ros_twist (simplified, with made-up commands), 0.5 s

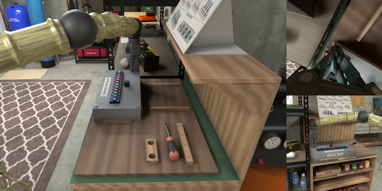R 913 164 96, 0 0 -100, -19 -98 0, 8. Camera 471 -843 558, 38 77 -50, 90 -44 1

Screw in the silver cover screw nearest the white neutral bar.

twist: {linear: {x: 0.023, y: 0.021, z: 0.000}, angular: {x: 0.00, y: 0.00, z: -1.97}}
gripper: {position: 0.000}
